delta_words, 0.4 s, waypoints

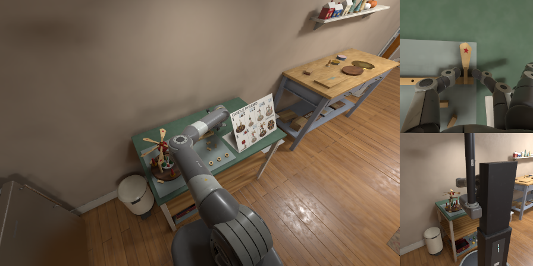R 76 882 869, -18 88 44, 88 -6 47, 24, tips 0 -25 176, 30 125 157, 0 23 178, -30 122 159. Base. Camera 953, 0 73 68, 100 0 0

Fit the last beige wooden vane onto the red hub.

R down 1 tipaway 0 close 5t500505500i500500500m500496500r500503497 B500500500
